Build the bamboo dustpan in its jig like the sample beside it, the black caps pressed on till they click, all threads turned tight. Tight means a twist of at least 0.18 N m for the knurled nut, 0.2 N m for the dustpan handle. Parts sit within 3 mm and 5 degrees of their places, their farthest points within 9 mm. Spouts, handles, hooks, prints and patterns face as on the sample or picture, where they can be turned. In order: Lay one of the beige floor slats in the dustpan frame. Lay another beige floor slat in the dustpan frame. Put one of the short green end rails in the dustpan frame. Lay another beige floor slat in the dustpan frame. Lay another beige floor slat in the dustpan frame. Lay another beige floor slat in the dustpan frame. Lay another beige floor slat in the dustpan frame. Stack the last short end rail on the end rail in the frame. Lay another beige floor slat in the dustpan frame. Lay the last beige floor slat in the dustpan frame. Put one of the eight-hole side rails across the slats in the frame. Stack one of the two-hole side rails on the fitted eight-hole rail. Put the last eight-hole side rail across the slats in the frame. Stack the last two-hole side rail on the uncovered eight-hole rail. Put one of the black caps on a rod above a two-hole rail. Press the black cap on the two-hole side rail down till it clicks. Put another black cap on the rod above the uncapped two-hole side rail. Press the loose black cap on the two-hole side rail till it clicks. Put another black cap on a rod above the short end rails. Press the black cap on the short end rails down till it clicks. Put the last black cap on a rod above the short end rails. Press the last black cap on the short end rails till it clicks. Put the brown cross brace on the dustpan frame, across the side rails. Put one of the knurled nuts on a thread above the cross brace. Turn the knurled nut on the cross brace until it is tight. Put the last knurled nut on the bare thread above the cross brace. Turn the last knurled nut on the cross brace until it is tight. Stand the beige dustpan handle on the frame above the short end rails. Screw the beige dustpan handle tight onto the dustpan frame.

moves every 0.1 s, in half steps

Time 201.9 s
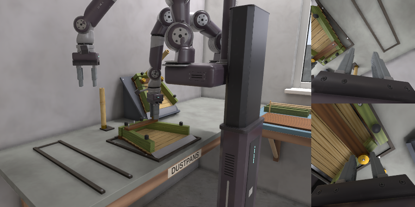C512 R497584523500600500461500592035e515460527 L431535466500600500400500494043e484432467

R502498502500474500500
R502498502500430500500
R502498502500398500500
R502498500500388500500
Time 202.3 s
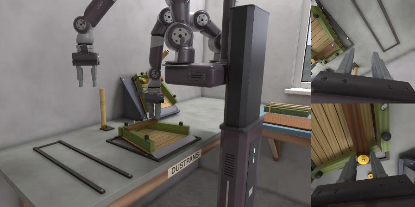C512 R497584523500600500420500560035e515460527 L431536466500600500400500494043e484432467

R502498500500386500500
R504498499498384500500
R504498501498384500500
R502498502500384500500
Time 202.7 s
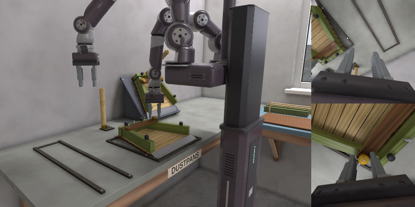C512 R498584523500600500402500482035e515459527 L431536466500600500400500494043e484432467

R502500500500384500500
R502500500500384500500
R502498500500386500500
R502498500500386500500
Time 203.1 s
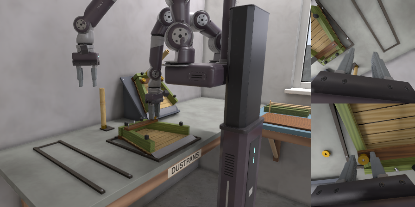C512 R497584523499600500446500416035e515459526 L431536466500600500400500494043e484432467

R502498500500386498500
R502498502500384498500
R502498502498384500500
R504500501498384500500
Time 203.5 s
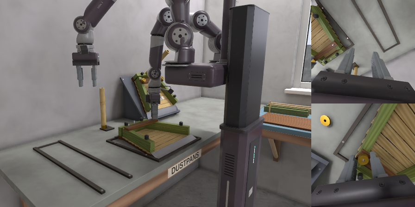C512 R497584523500600500526500403035e514459527 L431536466500600500400500494043e484432467

R502498500500384500500
R502498500500384500500
R502498500500386500500
R504500501500386500500
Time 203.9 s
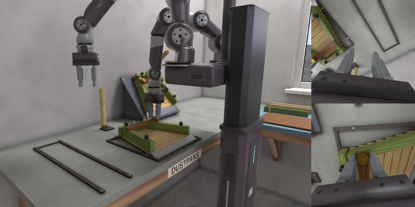C512 R497584523500600500589500453035e514459527 L431536466500600500400500494043e484432467

R502498500498384500500
R502498500498384500500
R502498502500384500500
R504498501500384500500
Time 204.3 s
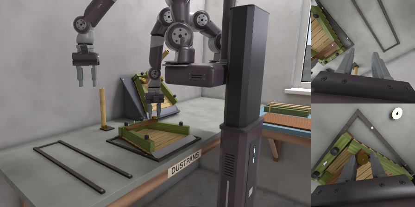C512 R497584523500600500594500534035e515459527 L431536466500600500400500494043e484432467

R504498499500386500500
R502498500498386500500
R502500500498384500500
R502500502498384500500
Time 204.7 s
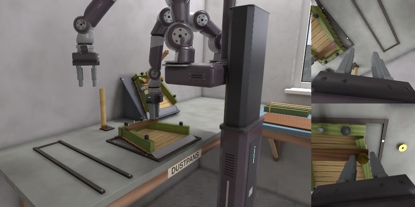C512 R498584523500600500538500592035e515460527 L431536466500600500400500494043e484432467

R502498502500410500500
R502498500500454502500
R502498500
hold
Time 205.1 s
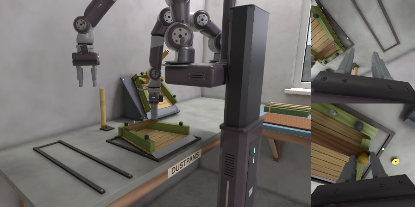C512 R497584523500600500508500600035e515460527 L431536466500600500400500494043e484432467

R502498502500500500482
hold
hold
hold
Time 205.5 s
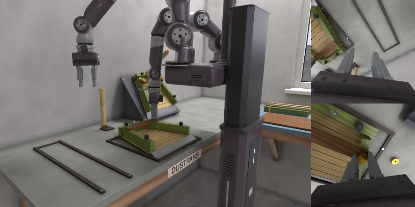C512 R497584523500600500508500600025e515460527 L431536466500600500400500494043e484432467

R502498500500526500500
R502498500500570500500
R502498500500602500500
R502498500500614500500
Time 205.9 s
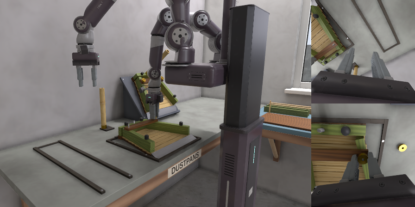C512 R497584523500600500557500582025e515460527 L431536466500600500400500494043e484432467

R502498500500614500500
R502498502500614500500
R504498501502616500500
R504498501502616500500
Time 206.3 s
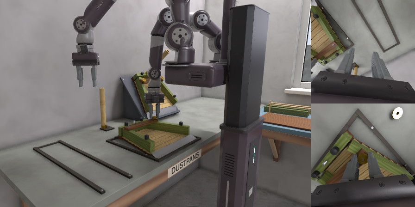C512 R497584523500600500599500514025e515460527 L431536466500600500400500494043e484432467

R504498499502614500500
R504498499500614500500
R504498499500616500500
R504498501500616500500
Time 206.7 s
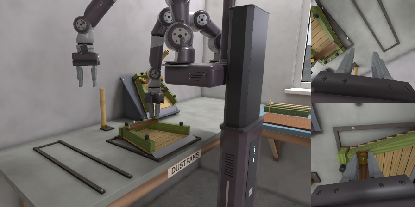C512 R497584523500600500578500437025e515460527 L431536466500600500400500494043e484432467

R504498501500616500500
R504498499500616500500
R502498500500614500500
R502498500502614500500
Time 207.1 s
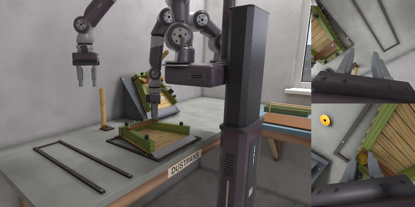C512 R497584523500600500506500400025e515460527 L431536466500600500400500494043e484432467

R502498500502616500500
R502498500500616500500
R502498500500616502500
R502498500500614502500
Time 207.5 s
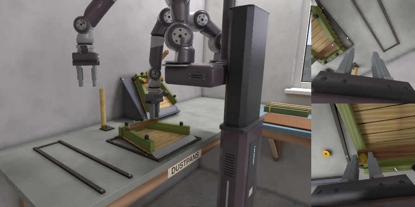C512 R497584523500600500431500428025e515460527 L431536466500600500400500494043e484432467

R502498498500614500500
R502498498500616500500
R502498498500616500500
R502498500500616500500
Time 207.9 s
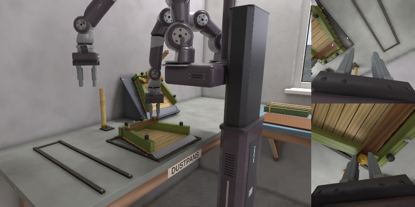C512 R497584523500600500400500502025e515460527 L431536466500600500400500494043e484432467

R502498500500614500500
R502498500502614502500
R502498500502614500500
R502498500500616500500
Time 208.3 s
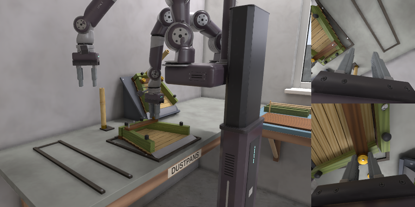C512 R498584523501600500433500574025e515460527 L431536466500600500400500494043e484432467

R502498500500592502500
R502498500500546502500
R502498500500512500500
R502498500500500500504
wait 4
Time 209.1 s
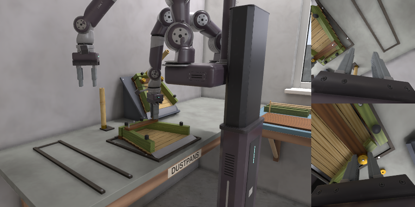C512 R497584523500600500459500591024e515460527 L431535466500600500400500494043e484432467

hold
hold
R500498500
hold
hold
R502500502500500500511
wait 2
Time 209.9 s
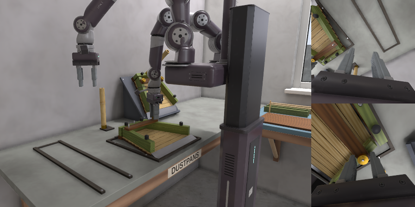C512 R497585523500600500459500591035e515460527 L431536466500600500400500494043e484432467

R502498500
R502498500500484500500
R502498500500442500500
R504498499500404500500
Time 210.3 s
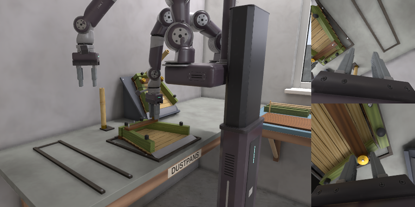C512 R497584523500600500436500577035e515460527 L431536466500600500400500494043e484432467

R502498500498388500500
R502498502498386500500
R502500502498386500500
R502500500498384500500
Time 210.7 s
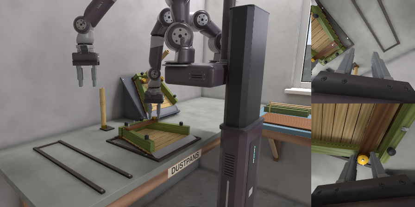C512 R497585523500600500400500506035e515460527 L431536466500600500400500494043e484432467

R502498500498384500500
R504498499500386500500
R504498501500386500500
R502498502498386500500
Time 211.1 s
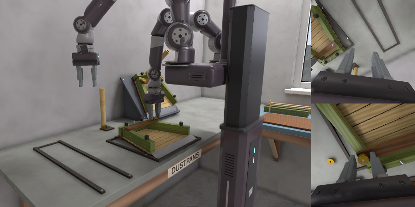C512 R497584523500600500428500431035e515460527 L431536466500600500400500494043e484432467

R502498500498386500500
R502498500498384500500
R504498499500384500500
R502498502500386500500
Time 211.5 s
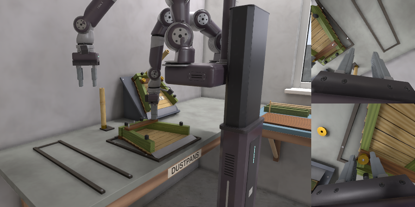C512 R497584523500600500501500400035e515460527 L431536466500600500400500494043e484432467

R502500500498386500500
R502500500498384500500
R502498502500384500500
R502498502500386500500
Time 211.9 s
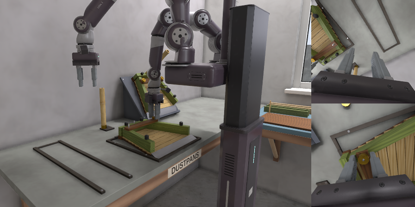C512 R497584523500600500574500433035e516460527 L431536466500600500400500494043e484432467

R504498499498386500500
R504498499498386500500
R502498502500386500500
R502498502500384500500
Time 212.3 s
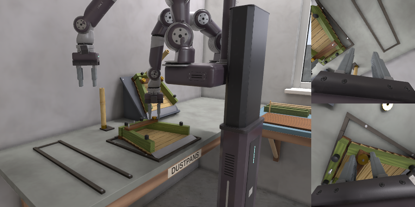C512 R497584523501600500600499498035e516460527 L431536466500600500400500494043e484432467

R502498500498384500500
R502498500498386500500
R502498500498386502500
R502498500498386502500
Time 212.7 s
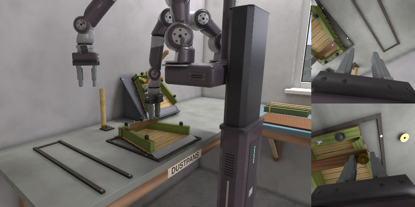C512 R497584523500600500561500579035e516460527 L431536466500600500400500494043e484432467

R502500502500386500500
R502500502500402500500
R502500500500444500500
R502498500
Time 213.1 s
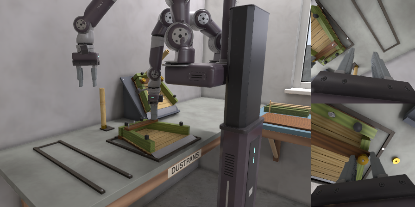C512 R497585523500600500510500599035e516460527 L431536466500600500400500494043e484432467

R504498499500498500500
R504498501500500500482
hold
hold
hold
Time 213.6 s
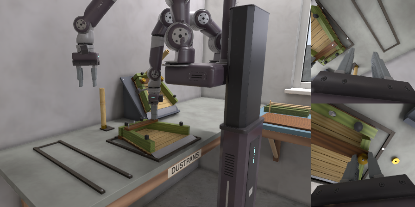C512 R497584523500600500510500600025e516460527 L431536466500600500400500494043e484432467

R502498502500518500500
R502498502500560500500
R502498502500596500500
R502498502500614500500
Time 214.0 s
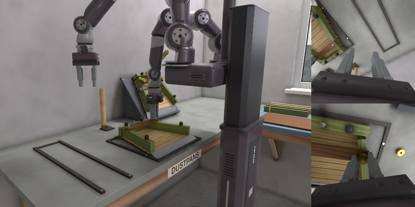C512 R497584523500600500545500589025e516460527 L431536466500600500400500494043e484432467

R502498502502616500500
R502498500502616500500
R502498500502616500500
R502498500502616500500
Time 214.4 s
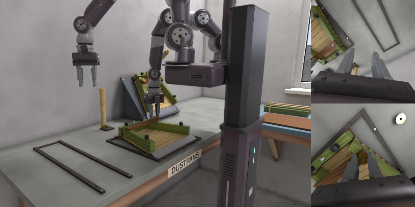C512 R497585523500600500596500527025e516460527 L431535466500600500400500494043e484432467

R502498500502616500500
R502498500502614500500
R502498500500614500500
R502498500500616500500
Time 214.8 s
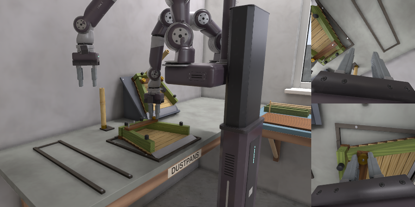C512 R497585523500600500585500448025e516460527 L431536466500600500400500494043e484432467

R502498502500616500500
R502498502502616500500
R502498502502616500504
R502498500502614500500
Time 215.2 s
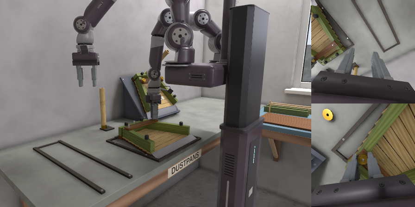C512 R497585523501600500519500402024e516460527 L431536466500600500400500494043e484432467

R502498500502614502500
R502498500502614502500
R502498500500616500500
R502498500500616500500
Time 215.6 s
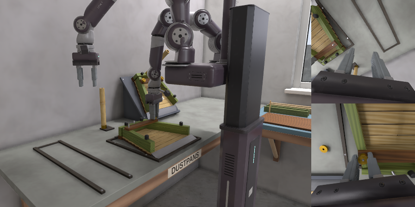C512 R497585523500600500441500419024e516460527 L431536466500600500400500494043e484432467

R502498500500616500500
R502498500502616500500
R502498500502614500500
R502498500502614500500
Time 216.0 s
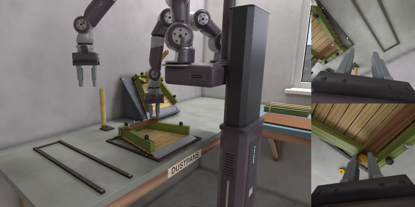C512 R497585523500600500401500489024e515460527 L431535466500600500400500494043e484432467

R504498499500616500500
R502498500500616500500
R502496500502614500500
R502496500502614500500
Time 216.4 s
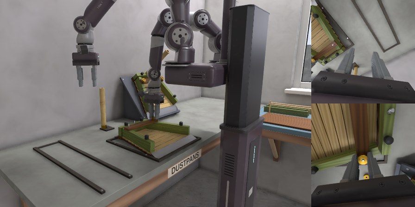C512 R497585523500600500424500565024e515460527 L431536466500600500400500494043e484432467

R502496500502598502500
R502496502500556502500
R502496502500520500500
hold
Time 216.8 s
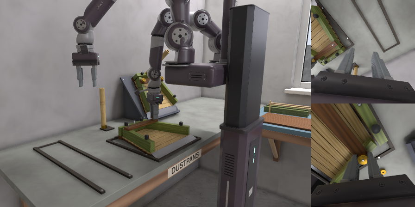C512 R497585523500600500461500592024e515460527 L431536466500600500400500494043e484432467

R502496500500500500500
hold
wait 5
R502496500500500500511
hold
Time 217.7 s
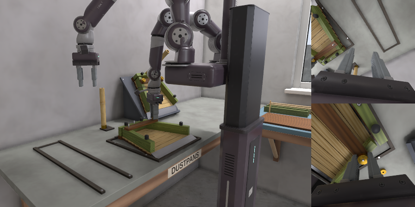C512 R497585523500600500461500592028e515460527 L431536466500600500400500494043e484432467

hold
R504498501
R504498501500482500500
R504498501500440500500
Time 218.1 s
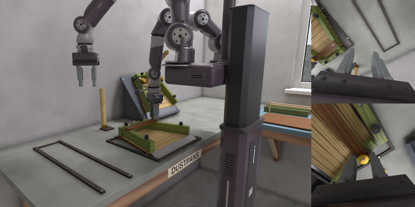C512 R497584523500600500457500590035e515460527 L431536466500600500400500494043e484432467

R504498499498404500500
R502498500498388500500
R502498500498384500500
R502498500498384500500
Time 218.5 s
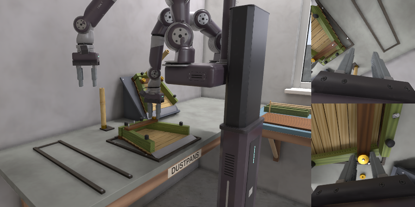C512 R497584523500600500412500547035e516460527 L431536466500600500400500494043e484432467

R502500502498384500500
R502500502500384500500
R504498499500384500500
R504498499498386500500
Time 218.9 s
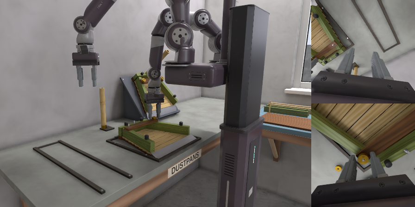C512 R497584523500600500410500456035e516460527 L431536466500600500400500494043e484432467

R502498500498386500500
R502498502498384500500
R502498502500384500500
R504500501500386500500
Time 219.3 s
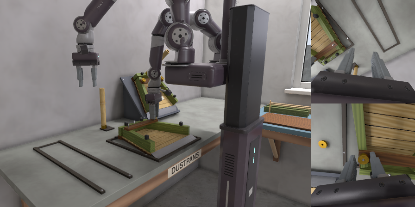C512 R497584523500600500471500404035e516460527 L431536466500600500400500494043e484432467

R502498500500386500500
R502498500498384500500
R502498500498384500500
R504498501500384500500
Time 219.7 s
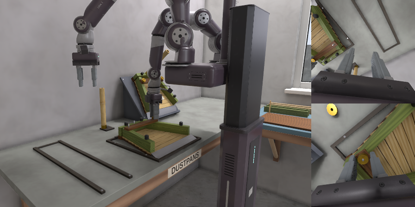C512 R497584523500600500550499414035e516460527 L431536466500600500400500494043e484432467

R502498502500384500500
R502498500500384500500
R502500500498386500500
R502498500498386500500
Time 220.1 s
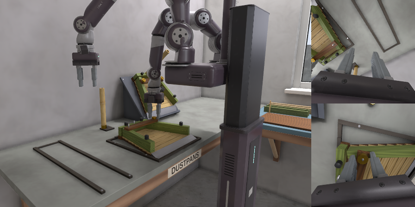C512 R497584523500600500598500479035e516460527 L431536466500600500400500494043e484432467

R502498502500386500500
R502498502500384500500
R502500500498384500500
R502498500498384500500
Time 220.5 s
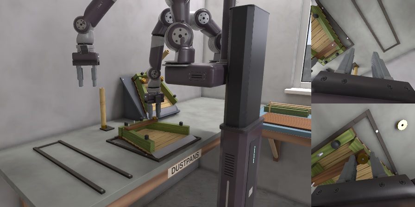C512 R497584523501600500587499549035e516460527 L431536466500600500400500494043e484432467

R502498500498386500500
R504498499500386500500
R504498501500402500500
R502498502498444500500
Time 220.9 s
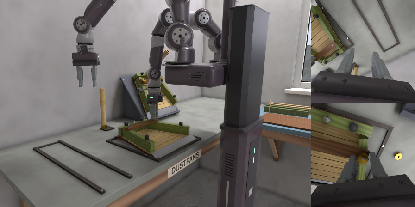C512 R497584523500600501517499599035e516460527 L431536466500600500400500494043e484432467

R502498500498482500500
R502500500
R502500500500500502482
hold
